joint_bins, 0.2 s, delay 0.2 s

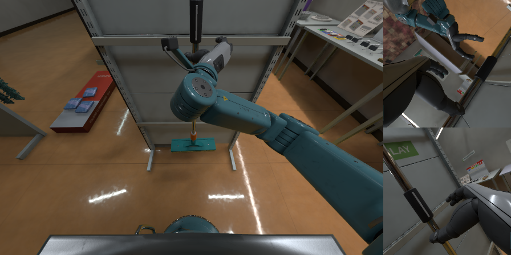R joints 72 7 -66 115 -30 -113 133, 566 -35 368, 94 30 -17, 33 -92 22, 85, tips 15 -3 124, 21 96 125, 4 97 126. L joints 135 38 -92 82 -34 52 48, 557 48 548, 78 -60 -18, 62 68 39, 85, tips 15 3 124, 21 -97 125, 4 -97 125. Torso joints 267. Base. Head 0 52. Camera 160 0 515, 62 0 -78, 0 -100 0

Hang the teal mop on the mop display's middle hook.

done
